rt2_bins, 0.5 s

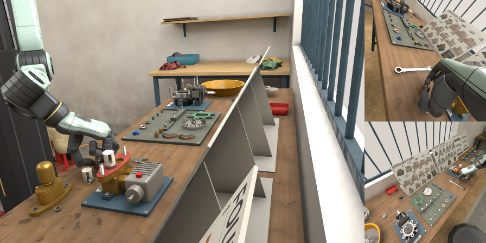R 484 -285 19, 2 2 -100, 77 63 2, 9, tips 22 36 129, 24 73 131, 8 54 75, -13 52 67. Base. Camera 936 -872 363, -32 89 -32, 95 31 -7

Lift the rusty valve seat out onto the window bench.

0 128 128 118 128 128 128 255 128 128 128 128 128 128 128 128 128 128 128 128 128 128 128
